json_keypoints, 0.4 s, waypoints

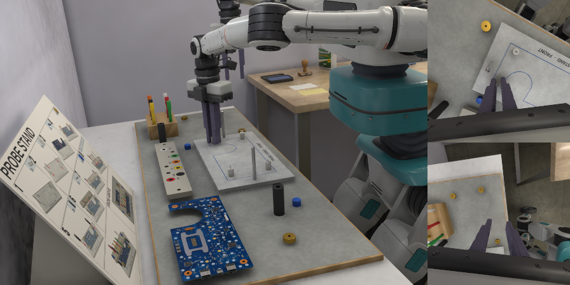R 352 -348 164, 0 0 -100, -98 18 0, 36. L 457 -122 39, 0 0 -100, -64 77 0, 12. Base. Camera 550 1031 461, -7 -93 -35, -99 11 -9
{"right": {"points": [352.2, -348.5, 284.3, 379.6, -353.3, 164.2, 324.3, -343.1, 164.4]}, "left": {"points": [457.1, -122.2, 159.1, 447.0, -109.9, 39.1, 467.6, -134.4, 39.1]}, "base": [0.0, 0.0, 0.000]}

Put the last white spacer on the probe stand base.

{"left": {"points": [457.1, -122.2, 159.3, 442.7, -104.7, 39.3, 471.9, -139.5, 39.3]}, "base": [-0.1, 0.0, 0.000]}
